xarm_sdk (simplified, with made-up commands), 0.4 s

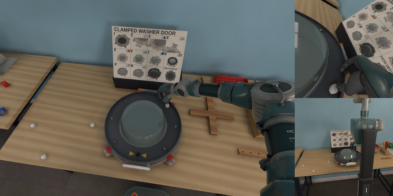R 611 -29 905, -1 -2 -100, 70 71 -2, 31, tips 16 24 125, 24 70 125, 7 70 125, -9 40 66, -21 39 60. Base. Camera 126 6 1604, 56 7 -82, 13 -99 0
arm.set_servo_cartesian([610.8, -29.2, 904.8, -178.7, 0.5, 135.3])
arm.set_gripper_position(275)
arm.move_thumb(16.5, 23.8, 124.9)
arm.move_index(23.8, 70.0, 125.4)
arm.move_middle(6.7, 69.6, 125.2)
arm.move_ring(-9.5, 40.0, 65.9)
arm.move_little(-20.9, 39.5, 59.5)
base.move(0.0, 0.0, 0.0)

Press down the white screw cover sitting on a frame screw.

arm.set_servo_cartesian([610.1, -29.5, 914.8, -179.2, 0.6, 135.2])
arm.set_gripper_position(263)
arm.move_thumb(15.0, 25.2, 124.8)
arm.move_index(23.8, 70.1, 125.3)
arm.move_ring(-9.5, 40.3, 65.3)
arm.move_little(-21.5, 39.3, 58.9)
base.move(-0.1, 0.0, 0.0)
